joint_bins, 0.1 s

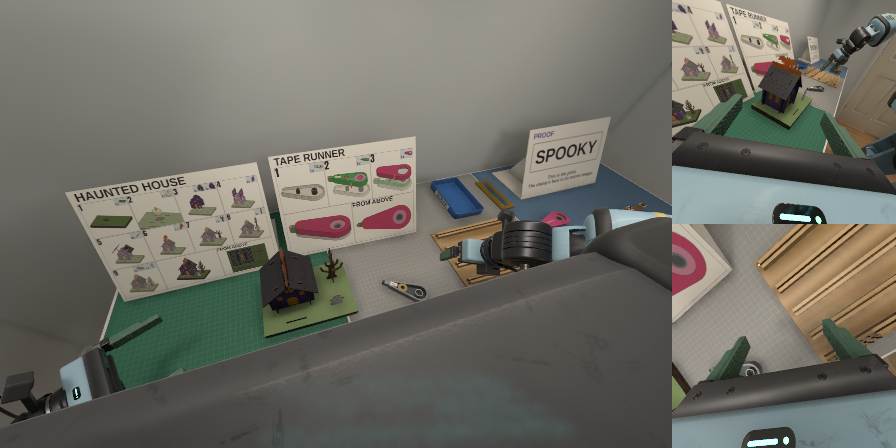R joints 88 91 -115 130 -142 54 -95, 324 -437 88, 40 -12 -91, -40 -91 -6, 102. L joints -22 27 18 124 110 -63 101, 286 238 160, 45 -88 -14, -89 -46 -1, 109. Torso joints 509. Base. Camera 98 -22 623, 62 -18 -76, -28 -96 0

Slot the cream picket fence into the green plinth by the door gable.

127 145 125 130 131 115 99 237 128 128 128 128 128 128 128 254 129 128 128 128
